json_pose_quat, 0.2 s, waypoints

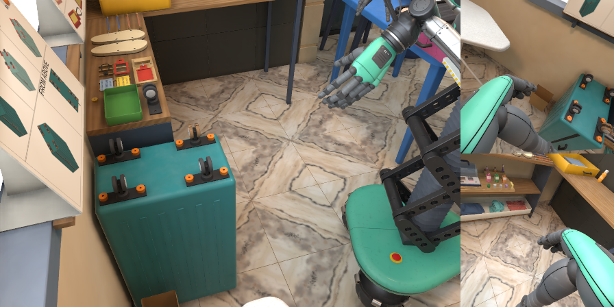R 202 -505 967, 12 23 -97, 89 -46 1, 96, tips 15 -12 123, 21 106 124, 4 106 125, -13 107 122, -28 104 102. L 482 212 1110, 59 -40 -70, -36 -91 21, 96, tips 15 12 123, 21 -106 124, 4 -106 125, -13 -107 122, -28 -104 102. Base. Camera 659 966 1568, 6 -73 -68, -100 -7 -2
{"right": {"position": [0.202, -0.505, 0.967], "rotation": [0.065, -0.846, -0.518, -0.112], "gripper": 0.096, "thumb": [0.015, -0.012, 0.123], "index": [0.021, 0.106, 0.124], "middle": [0.004, 0.106, 0.125], "ring": [-0.013, 0.107, 0.122], "little": [-0.028, 0.104, 0.102]}, "left": {"position": [0.482, 0.212, 1.110], "rotation": [0.166, 0.912, -0.136, 0.348], "gripper": 0.096, "thumb": [0.015, 0.012, 0.123], "index": [0.021, -0.106, 0.124], "middle": [0.004, -0.106, 0.125], "ring": [-0.013, -0.107, 0.122], "little": [-0.028, -0.104, 0.102]}, "base": [0.000, 0.000, 0.000]}

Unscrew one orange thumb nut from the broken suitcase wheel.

{"right": {"position": [0.204, -0.506, 0.966]}, "left": {"position": [0.483, 0.211, 1.109], "rotation": [0.166, 0.913, -0.137, 0.348]}, "base": [0.033, -0.010, 0.098]}
